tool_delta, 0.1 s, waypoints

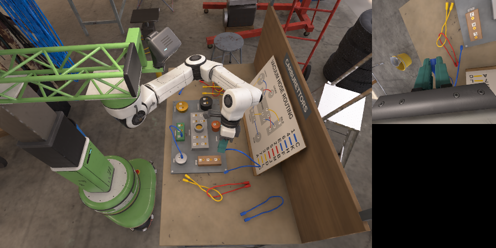R 92 777 388, -19 92 -35, 15 38 91, 12. Base. Camera 1125, -5 84 55, 100 7 0

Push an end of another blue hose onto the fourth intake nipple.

R493515493501499511488 B501500500
